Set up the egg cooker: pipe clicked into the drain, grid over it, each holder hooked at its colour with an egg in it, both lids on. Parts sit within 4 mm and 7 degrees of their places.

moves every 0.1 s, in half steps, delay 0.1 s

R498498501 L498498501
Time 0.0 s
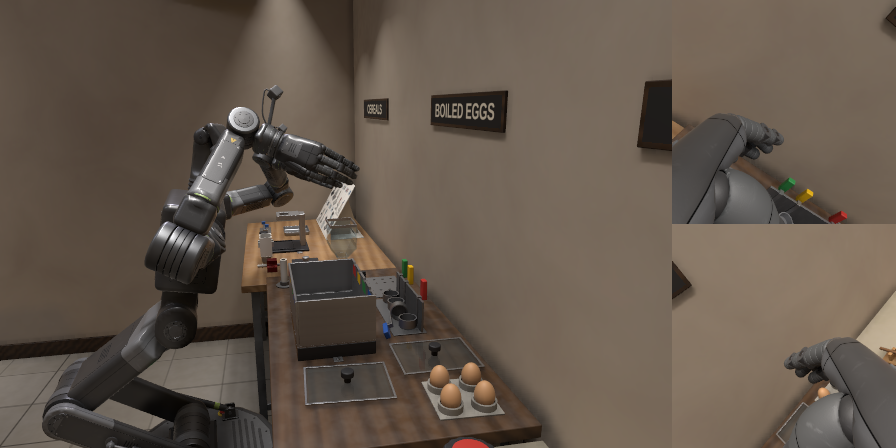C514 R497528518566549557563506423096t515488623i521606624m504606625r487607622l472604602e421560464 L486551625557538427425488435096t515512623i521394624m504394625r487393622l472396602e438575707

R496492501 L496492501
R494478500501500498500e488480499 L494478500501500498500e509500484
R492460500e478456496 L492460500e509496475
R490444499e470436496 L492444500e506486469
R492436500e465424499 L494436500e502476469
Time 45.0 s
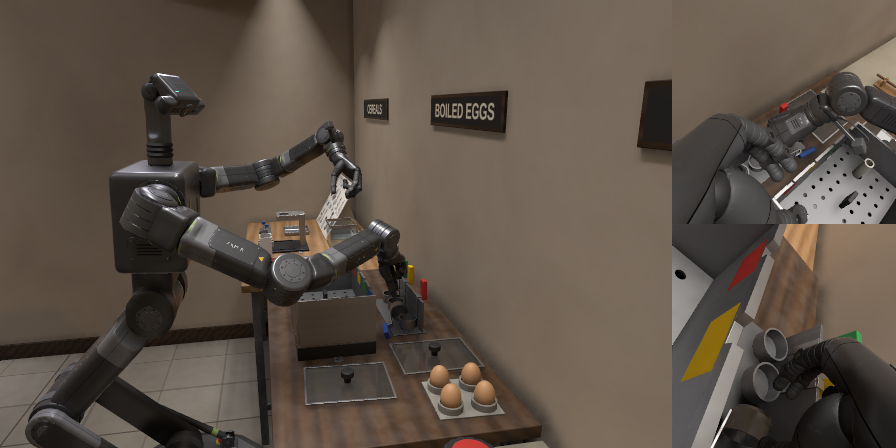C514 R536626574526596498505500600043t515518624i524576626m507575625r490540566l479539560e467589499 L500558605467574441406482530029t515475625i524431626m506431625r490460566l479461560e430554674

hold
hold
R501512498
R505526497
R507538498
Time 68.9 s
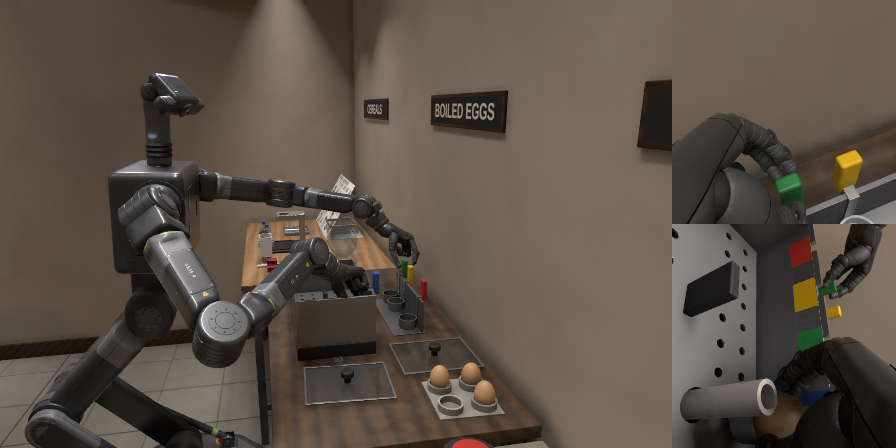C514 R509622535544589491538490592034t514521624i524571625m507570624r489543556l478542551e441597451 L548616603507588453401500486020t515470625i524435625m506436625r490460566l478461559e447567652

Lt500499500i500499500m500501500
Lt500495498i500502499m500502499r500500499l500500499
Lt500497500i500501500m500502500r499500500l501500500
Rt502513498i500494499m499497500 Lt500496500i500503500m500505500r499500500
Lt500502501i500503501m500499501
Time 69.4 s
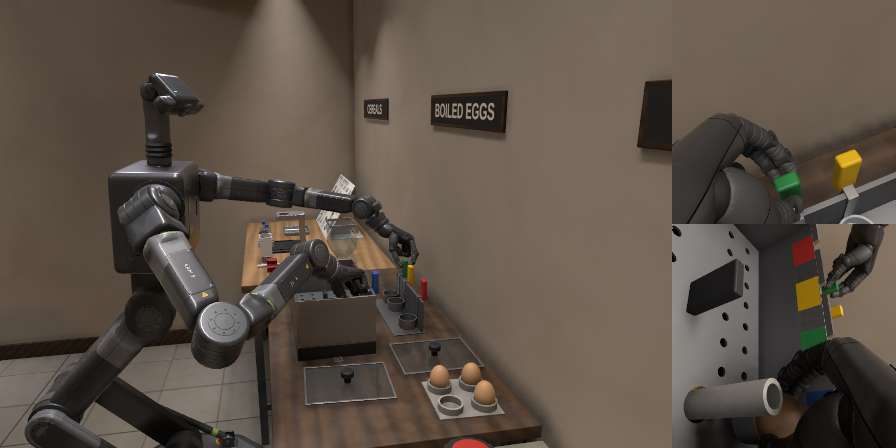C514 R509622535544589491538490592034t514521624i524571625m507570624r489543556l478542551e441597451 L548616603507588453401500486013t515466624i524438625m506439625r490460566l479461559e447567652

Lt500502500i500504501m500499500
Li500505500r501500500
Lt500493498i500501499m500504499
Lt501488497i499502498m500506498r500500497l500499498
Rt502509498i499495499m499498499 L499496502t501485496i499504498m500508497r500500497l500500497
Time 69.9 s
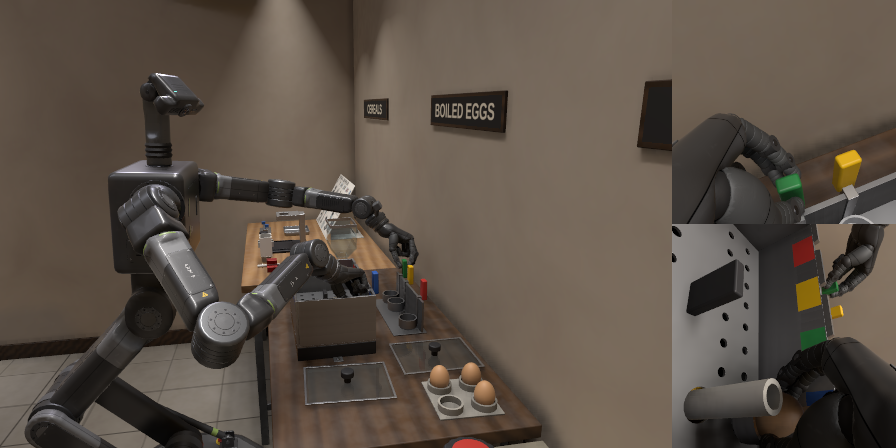C514 R508622535544589491538490592034t514521625i524571625m507570625r489543556l478542551e441597451 L548616603507588453401500486011t515467624i524441625m506440625r490460566l479461559e447567652

Rt501503500i500498500m500499500 L499478502r500500497l501500497
Rt500499500i500501500m500501500 L499458502t501488496i499506498r500500497l501499498
Rt500499500i500502500m500502500 L496448499r500500497l501499498
R502498499t500499500i500503500m500503500 L489450495m499507497r500500497l500500498
R502482499t500498500i500503500m500504500 L469450485i499505498r500500497l500500498e488468528
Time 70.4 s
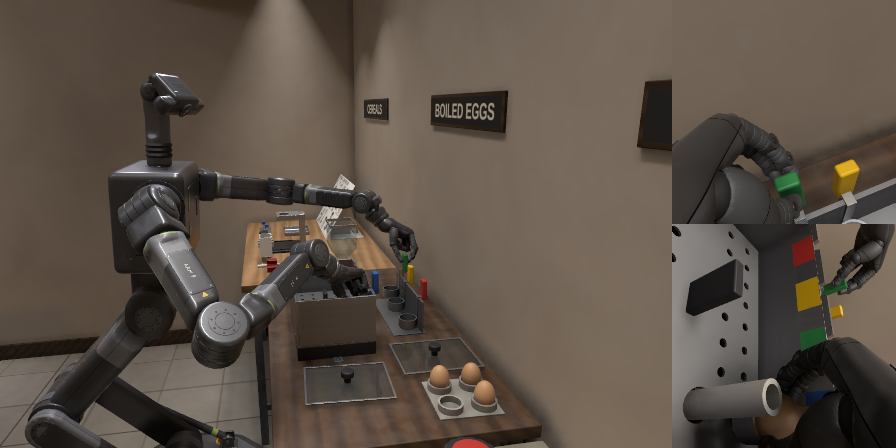C514 R509622535544589491538490592036t514520625i524572625m507569625r489543556l478542551e441597451 L548610603507588453401500486009t515465624i524440625m507440625r490460561l479460555e447564654

R501464498t500496500i500504500m500507501 L450442476
R495448503t500496500i500502500m499508501 L429436464r500499497l500499498
R486442507t500498500e522478502 L423430454
R466440518t500496500i500504500m498512501r500499502l500499501 L439424448499500502500
R446438523t501497500m498511500r500498506l501498505 L467422446499500504500r500499499l500499498
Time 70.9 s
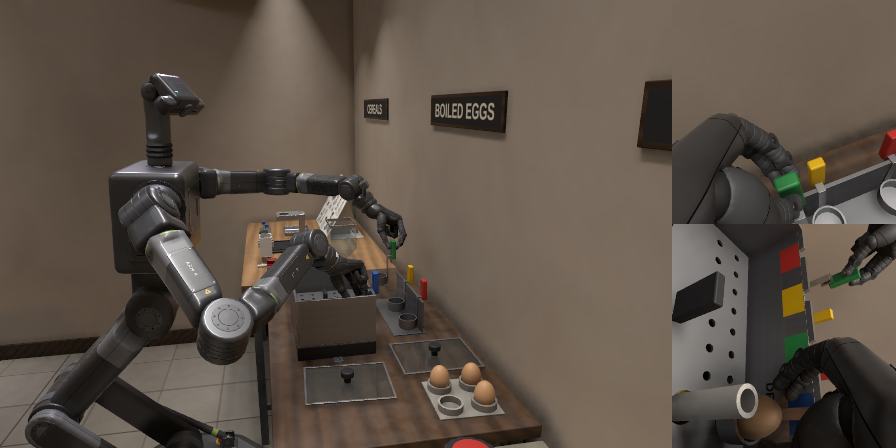C514 R507613536544589490539491592046t514516625i524576625m507576625r489543556l478542551e445593451 L534596596507588453401501486009t515465624i524440625m506440625r490459558l479459552e442556662

R433442525500498500500m500504500r500499504l501497505 L501418442498500506500
R438446516m500498500r501497504l501498506 L514420440498500506500e538454450
R462456496500496500500i499501500r501498504l500500503 L497424435498500506500r499499499e527452460
R493466471500496500500l500501503 L463436430
R527480445500494500500r500500502l501500502 L433456424499500504500
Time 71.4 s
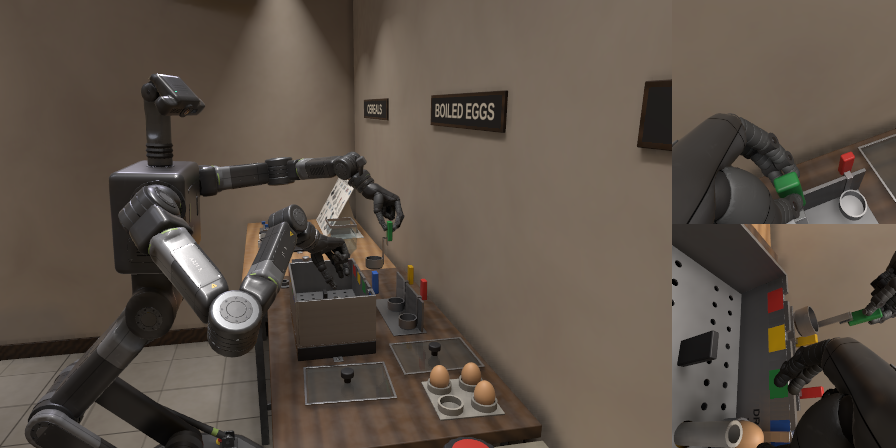C514 R496601539545589491537491592053t515513625i524580625m506581625r490539563l478539557e447590451 L532578582503588452401496486009t515465624i524440625m506440625r490458556l478459551e448545654

R552488429500494500500r500501502 L420476418499500504500
R570496417500492500500 L423508415500498506500
R576502411500492500500 L434538416
R576510409502490499500 L457566422499500504500e522520465
R573518412502490499500 L476576434
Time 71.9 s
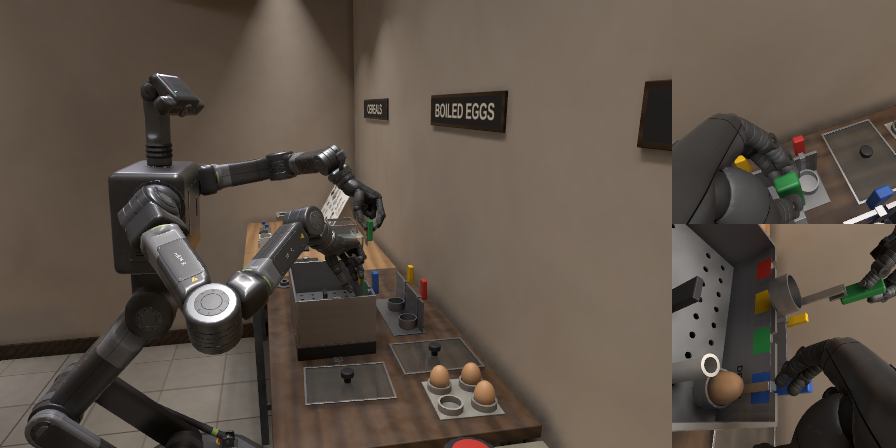C514 R509600521545589494531491595053t515513625i523580625m506581625r491540565l479539559e439582439 L516579563501588453401493485009t515465624i524440625m506440625r490458556l478458551e451545649

R572532416501490498500 L493568450
R571544422501490498500 L501550467
R571558428501490498500 L504526486
R570564434501492498500 L501510496
R569568438499494498500 Lt500489497i499504499m499508497r500499499
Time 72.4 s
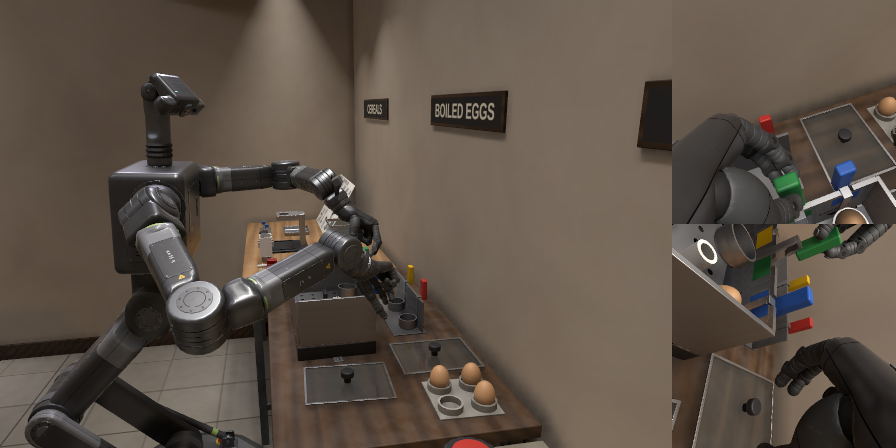C514 R527610501546589499523489597053t515513625i523580625m506581625r491540565l479539559e437582438 L515591553500588452401492485009t515465624i524440625m506440625r490458556l478458551e454551644

R566568439499494498500
R564566441
R561560444
R547546455
R533532470
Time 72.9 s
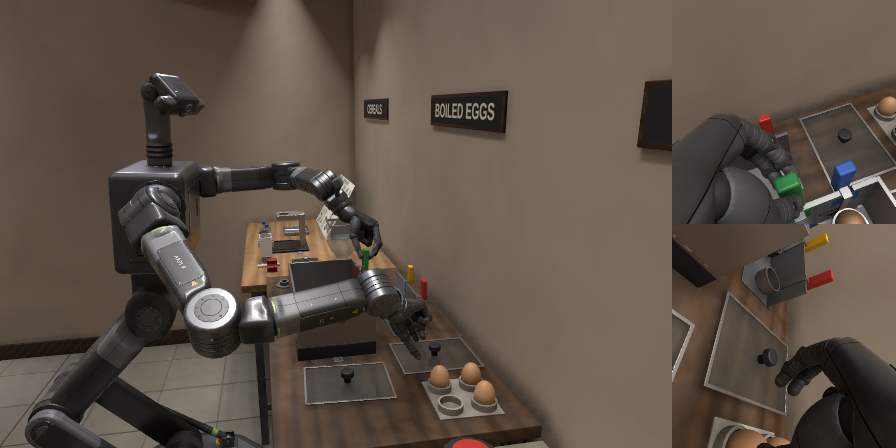C514 R542626487546589501520489597053t515513625i523580625m506581625r491540565l479539559e444588446 L515592553500588452401492485010t515465625i523440625m506441625r490457556l478458551e454551644

R517516484
hold
hold
Lt499488496
hold
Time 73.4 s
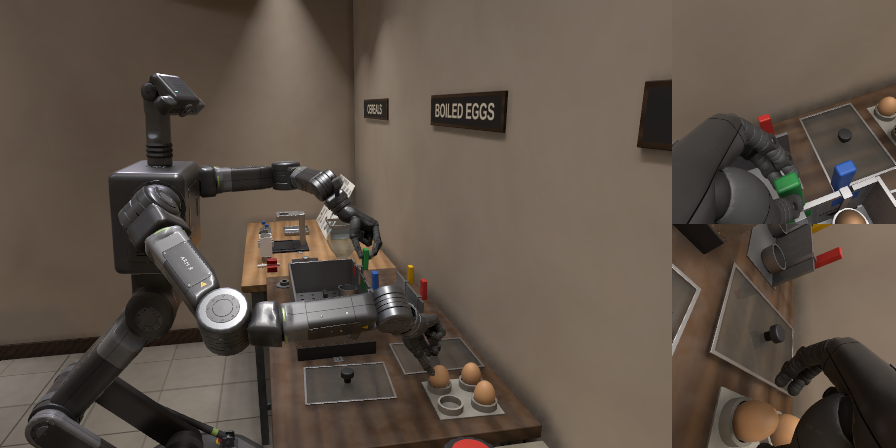C514 R546630483547588500520489597053t515513625i523580625m506581625r491540565l479539559e445588448 L515591553500588452401492485010t515465624i523440625m505441625r490457556l478458551e454551644

hold
hold
L497498503
hold
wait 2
R504508501 L510508503506498502500
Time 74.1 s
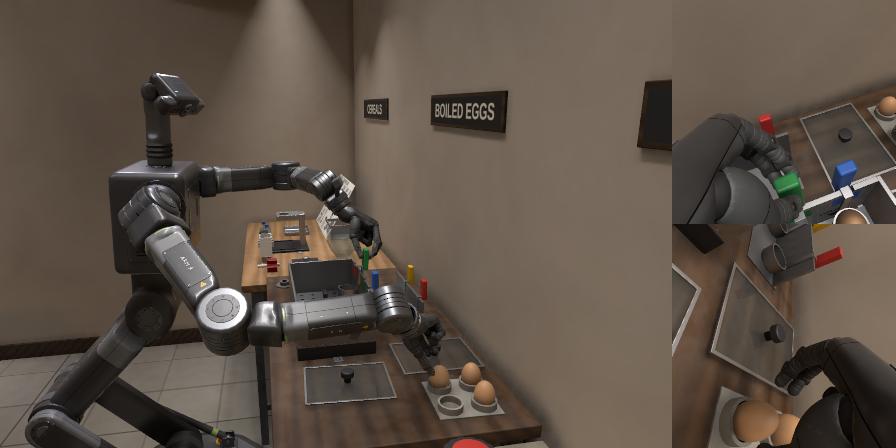C514 R546630483547588500520489597053t515513625i523580625m506581625r491540565l479539559e445588448 L515592553500588452401492485010t515465624i523440625m505441625r490457556l478458551e454551644

R510520503 L520518503510498501500
R515532504 L522522502510500501500
R516534502 L514520502
R514530504 L505516503
R512522503t500503500i500497500m500497500 L499516504
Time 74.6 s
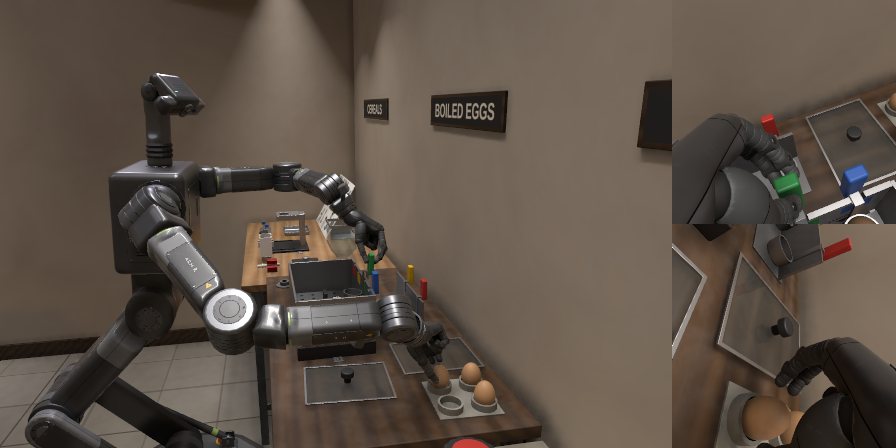C514 R549636483546589500520489597053t515513625i523580625m506581625r491540565l479539559e448590453 L519596554500590457402492484010t515465624i523440625m505441625r490457556l478458551e455552641

R505512503t500508500i500492500m500491500 L497516503
Rt500512500i500488500m500488500 L498516501
Rt500512500i500488500m500488500 L496516501501498496500e501504498
Rt500511500i500488500m500488500 L492514500502498492500
R498498499t501503499i500499500m500499499 L490512499501500490500
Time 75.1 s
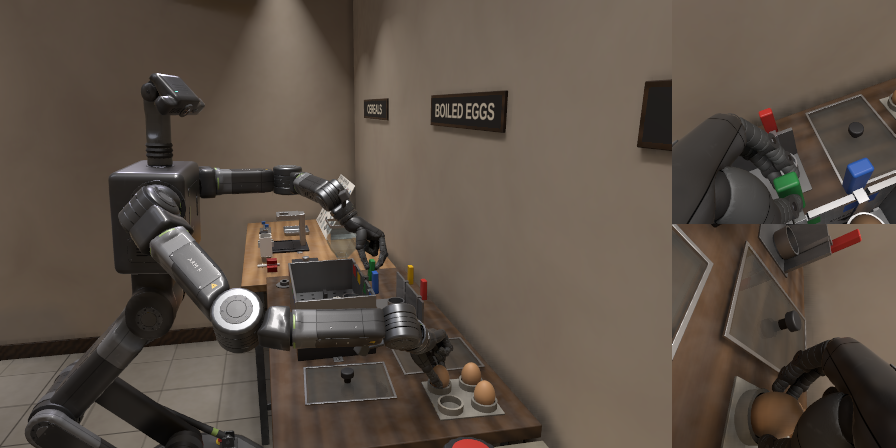C514 R550639484547588500520489597035t515520625i524571626m506570626r491540565l479539559e449591454 L518601554501590457402494484009t515465624i523440625m505441625r490457556l478458551e455554641

Rt501509498i499499499m500499498r499501498l500500498 L490510499501500490500
Rt502514496i499498498m500498497r500500497
Ri499495498m500496498l501500497 L494500500
Rt501514497i499491498m500492498r500500497
Rm500491498r500500497l501500498
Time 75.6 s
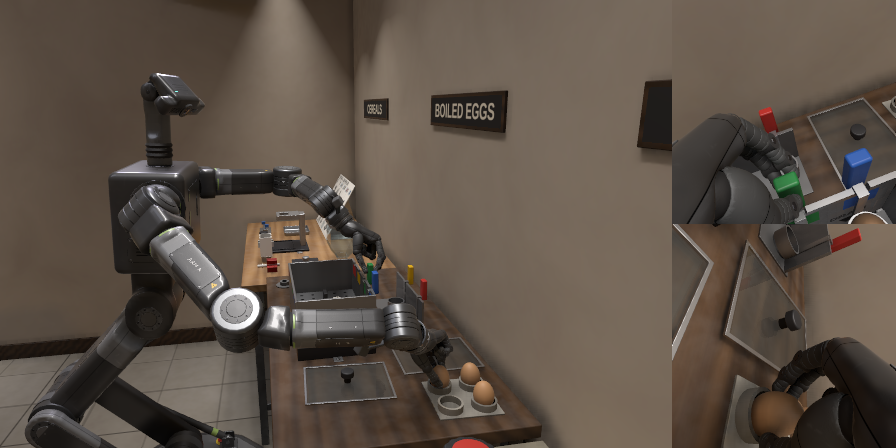C514 R550639483547588500520489597035t515522624i524572625m506571625r491540563l479539557e449591454 L517602554506590458401499484009t515465624i523440625m505441625r490457556l478458551e454555642

Rl500500498 L498500501
Rm500493498r500500497l500500498
hold
Rt502514497r500501497l500501498
hold
hold
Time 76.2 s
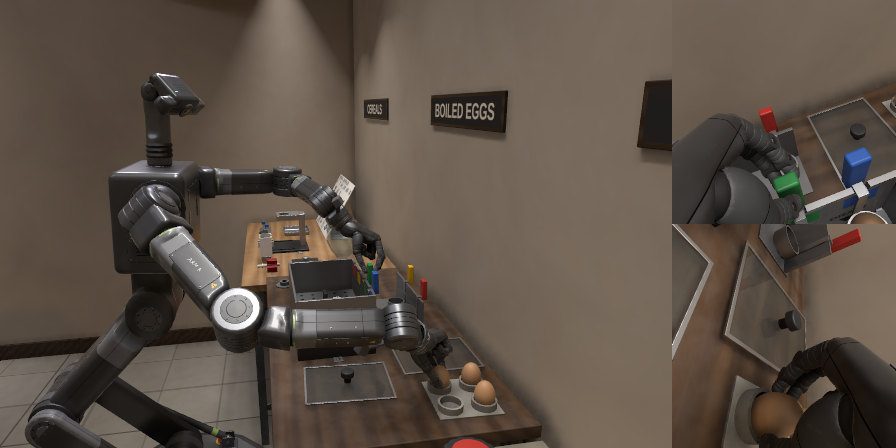C514 R550639484547588500520489597034t515521624i524571625m506570625r491541558l479540553e449591454 L517602554506590458401499484009t515465624i523440625m505441625r490457556l478458551e454555642

R498476501r499501499l500501498 Lt499494498i500502499m500504498
R497454503 Lt499500500i500501500m500501500
R488430513 Lt500501500i500499500m500499500
R472422528500498500500r500501499l500501499 L498496501t500502500i500498500m500498500
R450418547 L498480501t500502500i500497500m500497500
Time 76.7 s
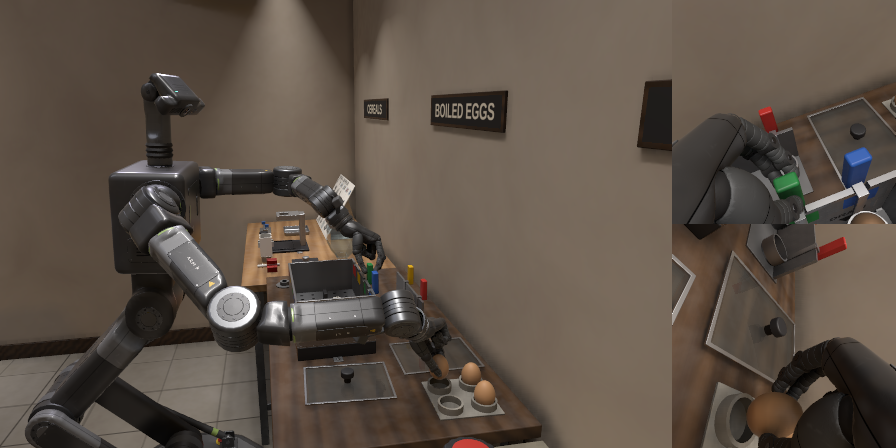C514 R548629486547588500520489597034t516521624i524571625m506569625r490542557l478541551e448588450 L517602554506590458401499484013t515467625i523439625m506439626r490457556l478458551e454555642

R433420563500496500500 L497460503t500502500i500497500m500497500
R425424571500494500500e472478457 L500440506t500506500i500495500m500495500r500501504l500501503
R424424573500494500500 L506434516t500503500i500499500m500498500r500501503e498462506
R424426573499492502500 L522442535t501506500i500496500m501495500r500502507l501502506
R426424573499492502500 L537460556r500501504l500501503
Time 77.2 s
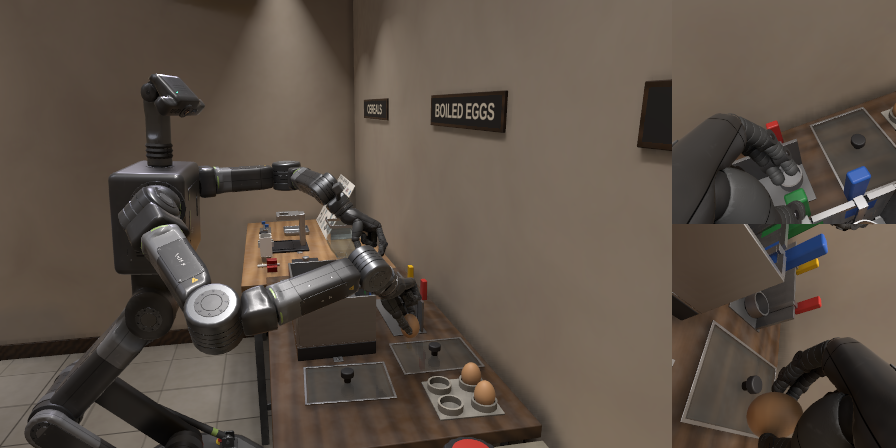C514 R532611501547588502516490598034t516521624i524571625m506569625r490542556l478542551e442583441 L519591556506590458401499484022t515472625i523434625m506434626r490459559l478460554e454549643

R424426573499490502500 L551492574498500499500
R424426575500490500500 L561514583496500499500r500500502l500500502
R422440581500490500500 L563534588494500498500r500500502l500500503
R423454587500490500500 L563540588r500500502l501500502e486526523
R425480594499490502500 L561542587497498497500r500500502l501500502e490524516
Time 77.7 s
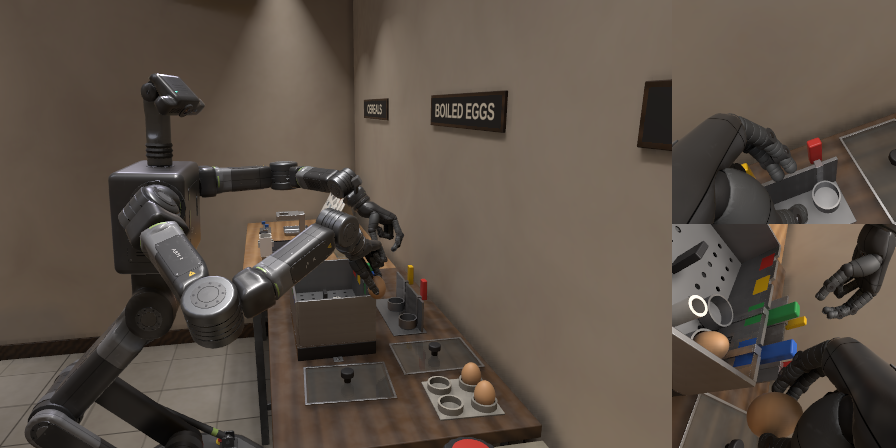C514 R515597520546589505508490599034t516521624i524571625m506569625r490542556l478542551e443580441 L534594574506589455401499484028t515475625i523432625m507431626r490459564l478461558e451553650

R428504597499490502500 L560544585e494524507
R434532598499492502500 L559548580498498499500
R443550596500494500500 L553546572r500501501
R468560589500496500500t500514497r500501500 L541538555
R494562577 L526528536499500498500
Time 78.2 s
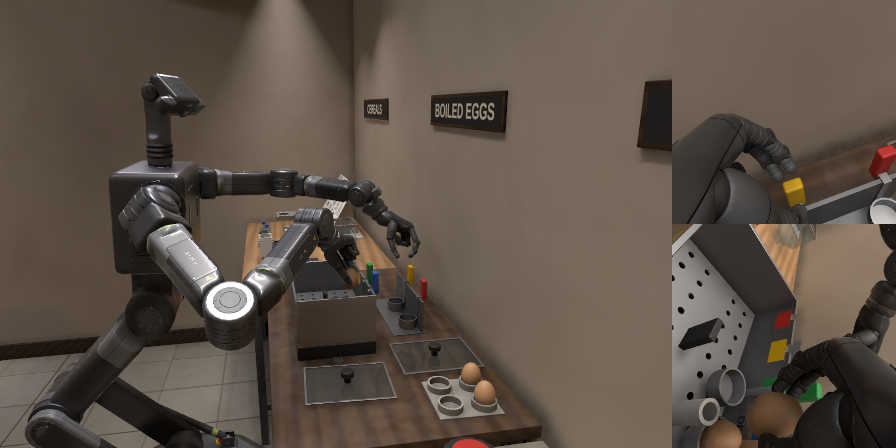C514 R502604543545589507503491600034t516521624i524571625m506569625r490542556l478542550e448588451 L547605592507589454401499483028t515475625i523432625m507431626r490460566l479461559e451559649

R515552558 L512514518
R523536539
R518514519
hold
R500498500 L498498501
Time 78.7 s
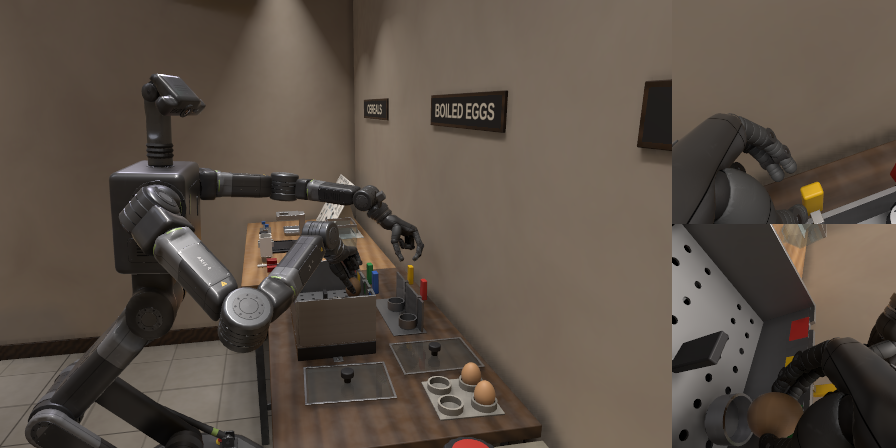C514 R505612552545589507502491600034t515521624i524571625m506569625r490543556l478542550e451593459 L549607594507588454401499483028t515475625i523432625m507431626r490460566l479461559e451561649

hold
hold
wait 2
L499496498
hold
hold
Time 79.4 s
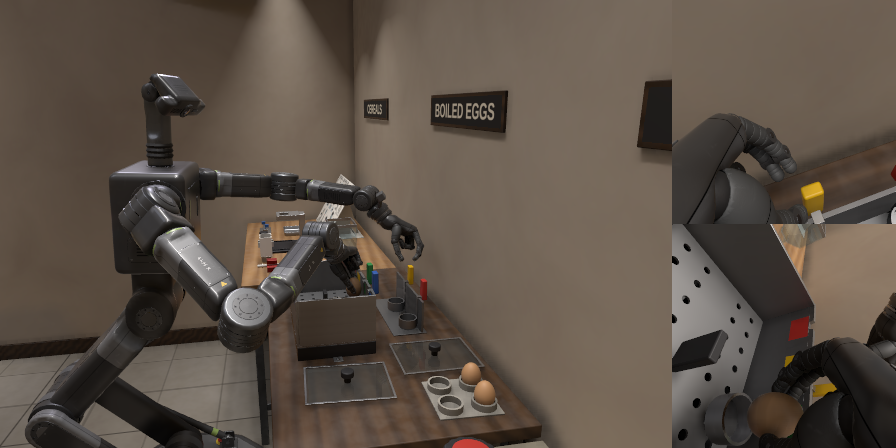C514 R506612552545589507502491600034t515521624i524571625m506569625r490543556l478542550e451593459 L549607594507588454401499483028t515475625i523432625m507431626r490460566l479461559e451561648

hold
R499508502 L498510493
R501518502501500498500 L499522487500502500500
R502526501 L501534482
R500524500 L503534480501504498500
R498524499 L501532480
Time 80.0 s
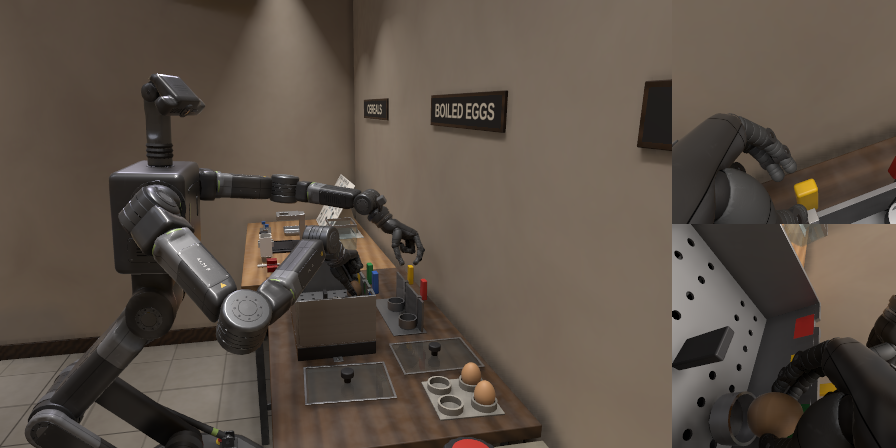C514 R506616552546589507502491600034t515521624i524571625m506569625r490543556l478542550e450595459 L550612591507588454401499484028t515475625i523432625m507431626r490460566l479461559e452564645

R498522501 L500528484t500497500i500502500m500504500
R498520501 L499516489500502500500t500494500i500504500m500506500
R498520501
Lt500495500i500504500m500505500
R498504499 Li500504500
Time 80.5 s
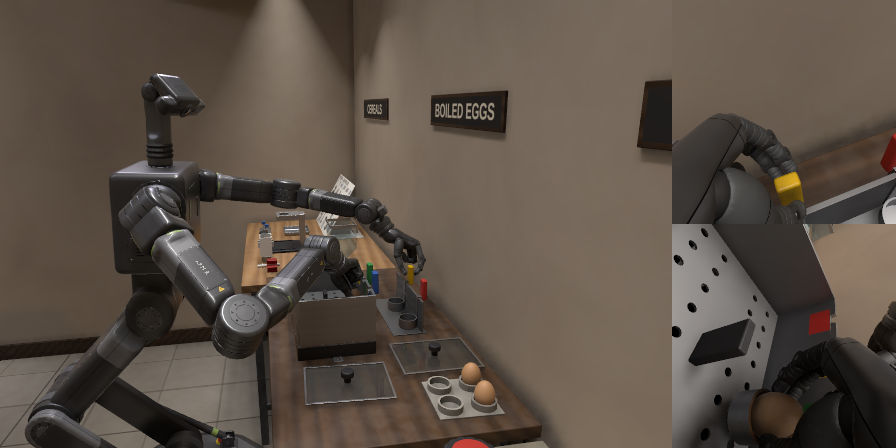C514 R506622552546589507502491600034t515521624i524571625m506569625r490543556l478542550e448597459 L550617589506588454401500486019t515470625i523435625m507437626r490460566l479461559e452566643

Lt500497499i500501500m500503499
Lt500498500i500501500m500503500
Lt499496500i500504500m500506500
Lt499501500m500501500
Li500505500
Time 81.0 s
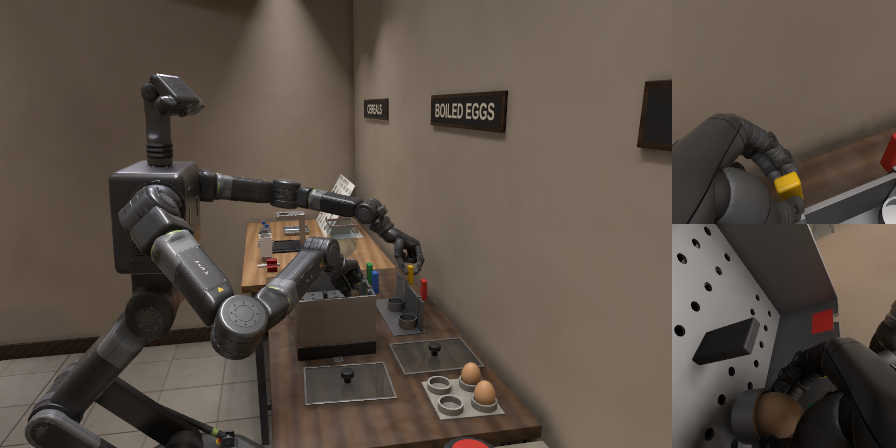C514 R506622552546589507502490600034t515521624i523570625m506569625r490543556l478542550e448597458 L550617589506588454401500486012t515467625i523439625m507441626r490460566l479461559e452566643

Lt500496499i500500499m500503499
Lt501490498i500501499m499506498r500500499l500500499
Lt501486497i499503499m499508498r500500497l500500497
Lt501486496i499505499m499508497l501500497
Rt501507499i500496499m500496499 L498486501i499506498r500500497
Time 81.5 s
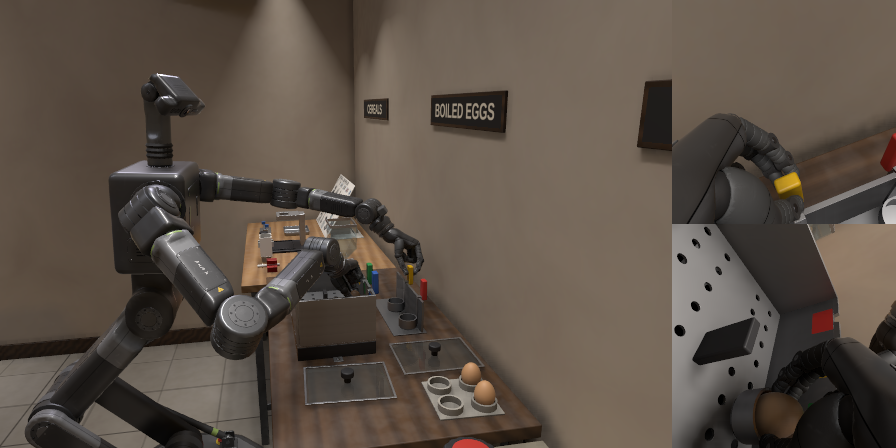C514 R506622552546589507502490600034t515521624i523570625m506569625r490543556l478542550e448597458 L550617589506588454401500486010t515466625i523440625m506442626r490460564l479461558e452566643

Rt500501500i500499500m500499500 L498468501m500508496r500500497l501499498e501480504
Rt500499500i500501500m500501500 L498452499l500500498e502470507
Rt500499500i500502500m500502500 L494448498r500500497l500500498
R500490500t500498500i500503500m500503500 L479448494r500500497l500500498
R499472502t500497500i500504500m500503500 L459444491
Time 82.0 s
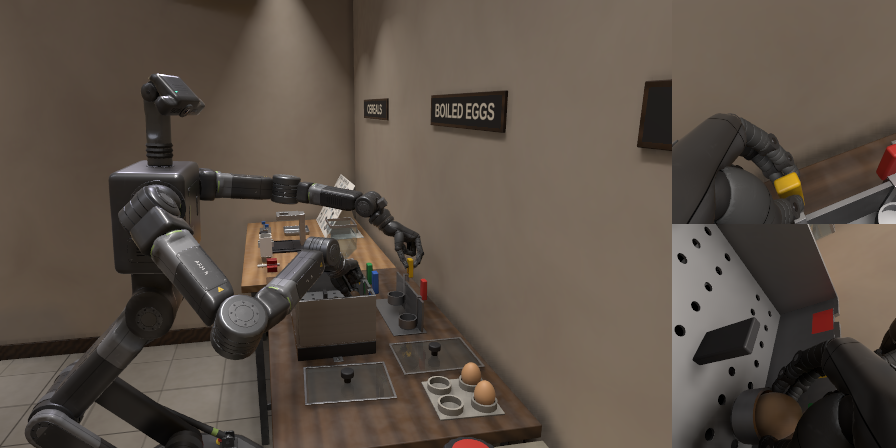C514 R506622552546589507502491600037t514519625i524572625m506571626r490543556l478542550e448597458 L550609589506588454401500486009t515466625i523441625m507442626r490460560l479460554e452561646

R495450497t500496500i500504500m500504500 L438434483r500499497l500499498
R485434486t500498500m500504500r500500503l500499501 L421428479
R477428463t501497500i500504500m500506500r500499504l501498505 L426418476499500502500
R470428436500502500500t501497500i500504500m500505500r500498507l501497505 L447410475499500504500i499504499r500499499l500499499e489450518
R475436415500508500500l501498506 L471404476498500506500
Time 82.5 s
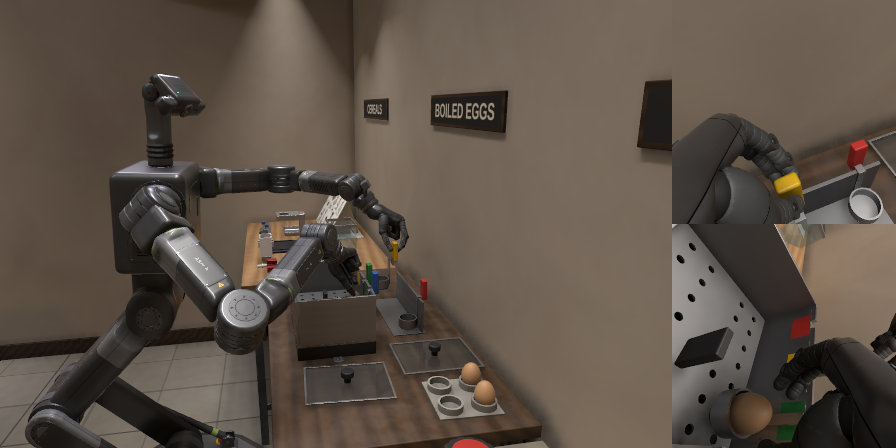C514 R503609548546589507502491600047t515516625i524577625m506578626r490542559l479540553e449590453 L535593585507588454401500486009t515466625i523441625m507442626r490459557l478459552e447551656

R491446402500516500500i500502500r499500503 L486408475
R519462399500524500500r500500502l500500503 L472422474498500506500i500505498r499498499
R546476405500530500500r500499503 L442438470498498506500
R569492415500534500500 L414468464498498506500e485472519
R579506422500534500500l500500501 L405506462498500506500
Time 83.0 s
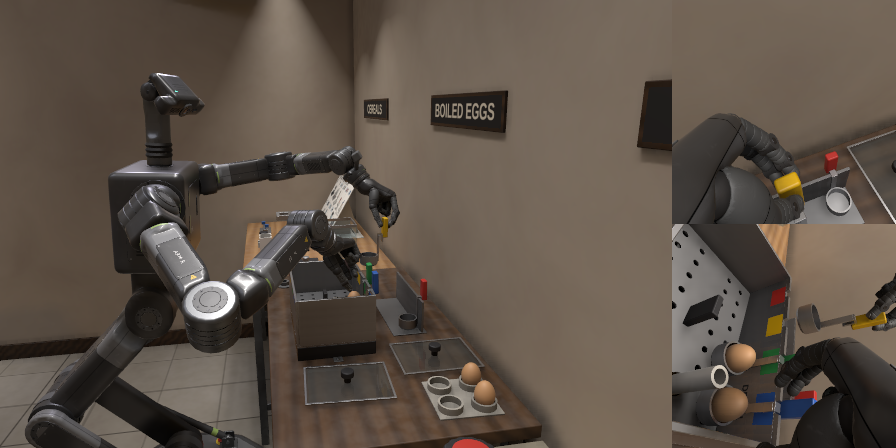C514 R507600524547588500519490598052t515513625i524580625m506580626r490541565l479539559e440581439 L526575578503588453401495485009t515466625i524441625m507442626r490457556l478458551e446542656

R582516425500536500500 L418544465498500506500
R582526427500538500500 L444574468
R581532429498540499500 L471582478
R581538431498540499500 L488570484
R580540433499540498500 L498542493
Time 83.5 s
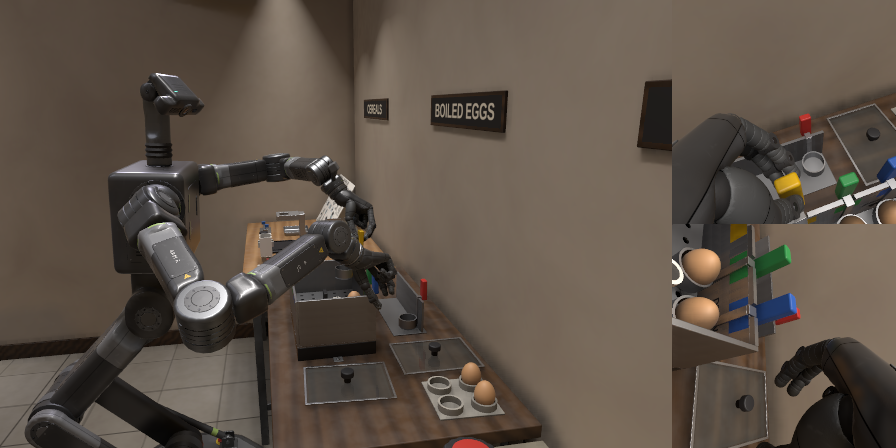C514 R526605505544589486548490587052t515513625i524580625m506580626r490540566l478539559e440582440 L512588571501588452402493484009t515466625i524441625m507442626r490457556l478458551e446549658

R582544435501538498500 L499518498
R581544437501536498500
R585544438499534498500
R585544438499530498500
R585544438498524499500
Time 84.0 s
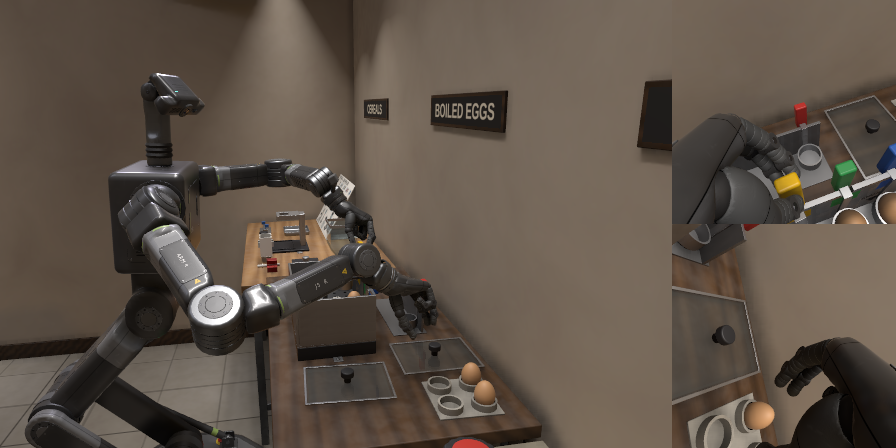C514 R546616489538589474572490569052t515513625i524580625m506580626r490540566l478539559e445587447 L512592570501588452402492484009t515466625i524441625m507442626r490457556l478458551e446550658

R583546439498516499500
R578546442
R566540454
R551530466
R530518481
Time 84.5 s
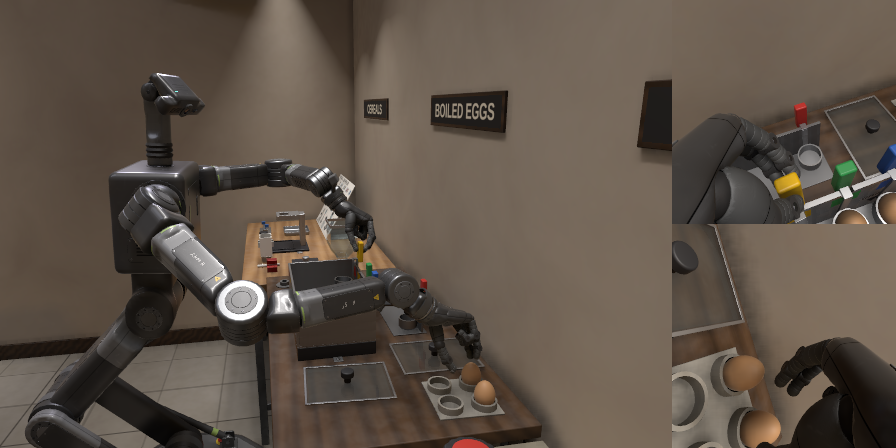C514 R564628474535589470578491562052t515513625i524580625m506580626r490540566l478539559e454587457 L512592570501588452402492484009t515466625i524441625m507442626r490457556l478458551e446550658

R512506493
R502496501501500498500
hold
hold
R498498501 Li499504499m499509496
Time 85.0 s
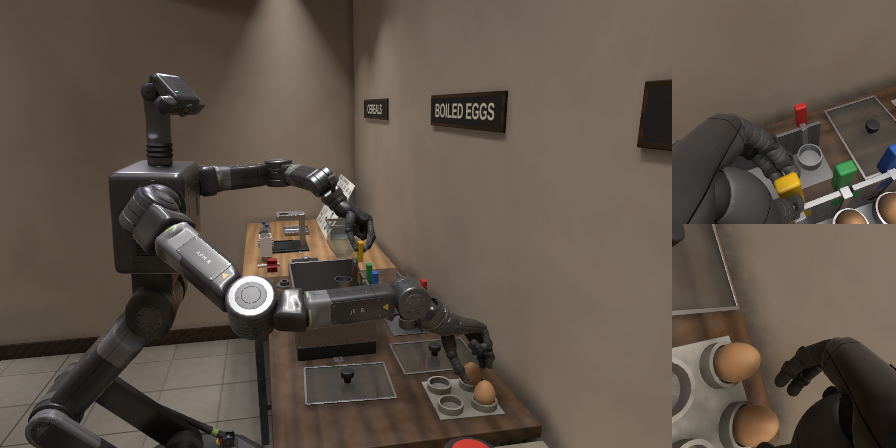C514 R567629473535589470578490562052t515513625i524580625m506580626r490540566l478539559e455586458 L512592570501588452402493484009t515466625i524441625m507442626r490457556l478458551e446550658

hold
hold
L497498503
hold
hold
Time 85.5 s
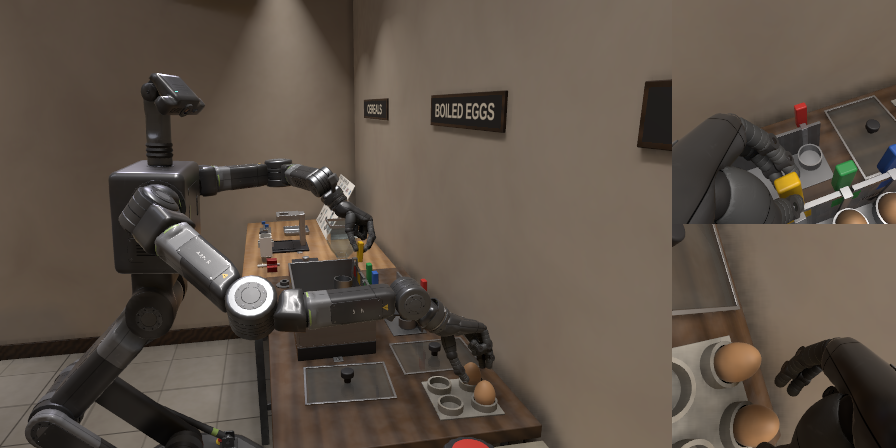C514 R567630472535589470578490562052t515513625i524580625m506580626r490540566l478539559e455587458 L512592570501588452402492484009t516466625i524440625m506442626r490457556l478458551e446550658

L498498501
hold
R498498499 L499500502
R503508497 L510508503502504499500e506496491
R508520492 L522518504504506499500
R513530489 L524520504504506499500
R514534485 L515520504
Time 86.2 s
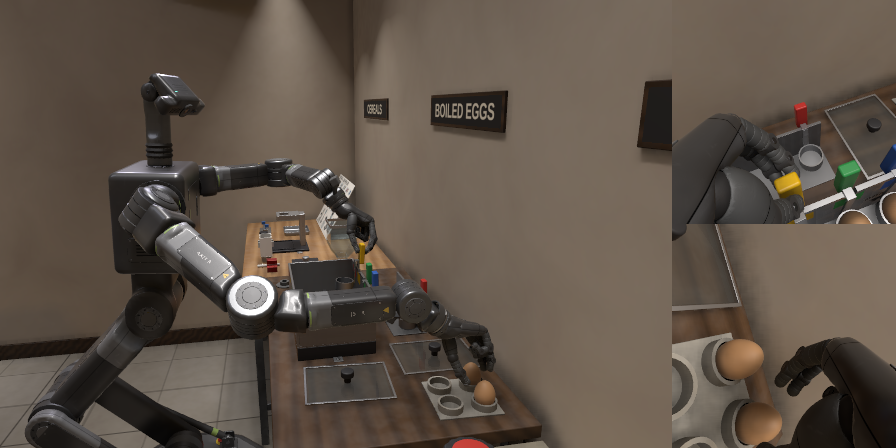C514 R568632471535589470578490562052t515513625i524580625m506580626r490540566l478539559e457587461 L515594570500589454401493487009t516466625i524440625m506442626r490457556l478458551e447550656

R512530487 L503518503
R509524490t500503500i500497500m500497500 L499516502
R504512493t500509500i500492500m500491500 L497516503
R501506498t500512500i500488500m500487500 L498516501
Rt500512500i500488500m500487500 L493516502501500496500
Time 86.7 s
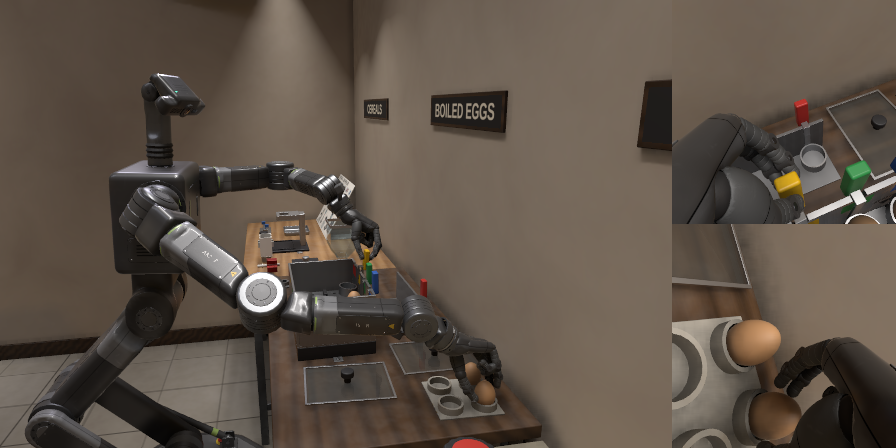C514 R571639468535589470578490562042t515518625i524575625m506575626r490540566l478539559e459587465 L516599571500589455401493488009t516466625i524440625m506442626r490457556l478458551e447553656

Rt500504500i500494500 L492512500502500492500
Rt501505498i499500499m500500498r500500499 L489512501503500488500
R496498501t501511498i499499499m500499498r500500497l501501498 L490510499501500490500
Rt501514497i499497499m500498498 L492508500
Rt501512498m500496498r500500497l501501497
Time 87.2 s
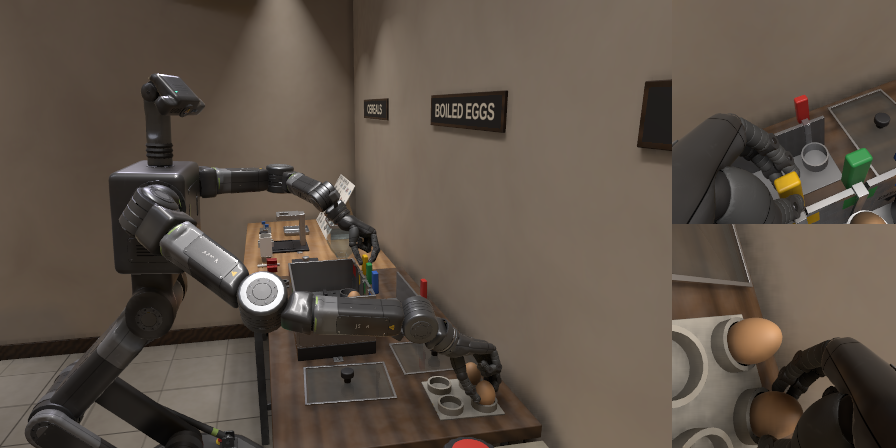C514 R571639468535589470578490562035t515521624i524572625m506570625r490540564l479539558e459587465 L515602570505589455401500487009t516466625i524440625m506442626r490457556l478458551e446556657

Rt501513498i499492499m500493498r500500497 L496500501501500498500
Rr500500497l500500498
Rr500500497l500500498
Rr500500497l500500498 L498500501
hold
